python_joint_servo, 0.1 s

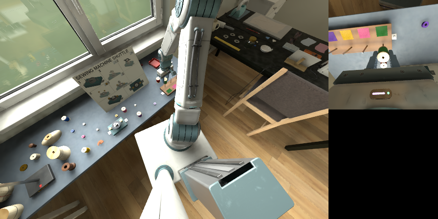R joints 29 33 16 120 -19 28 -16, 478 -114 110, 1 0 -100, -30 96 0, 30. Torso joints 535. Base. Camera -21 124 764, 39 -18 -91, -42 -91 0
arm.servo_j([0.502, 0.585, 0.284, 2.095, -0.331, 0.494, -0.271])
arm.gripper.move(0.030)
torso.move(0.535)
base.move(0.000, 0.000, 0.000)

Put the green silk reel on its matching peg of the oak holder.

arm.servo_j([0.497, 0.594, 0.277, 2.095, -0.336, 0.484, -0.267])
arm.gripper.move(0.019)
